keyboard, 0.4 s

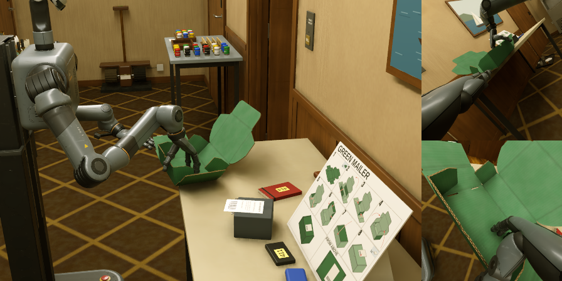R -134 765 1695, -28 94 -21, 76 35 55, 96, tips 17 -8 122, 29 106 124, 6 108 124, -18 107 121. L -324 841 2001, 38 91 -19, -80 42 43, 27, tips 58 -103 74, 33 -143 96, 6 -152 102, -22 -144 97. Base. Camera 1605, -1 36 93, 100 2 0

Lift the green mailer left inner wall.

R> thumb 1 0 1 L> d23 r69 s5 i4 e12 j5 middle 0 -1 -1 ring 0 -1 -1
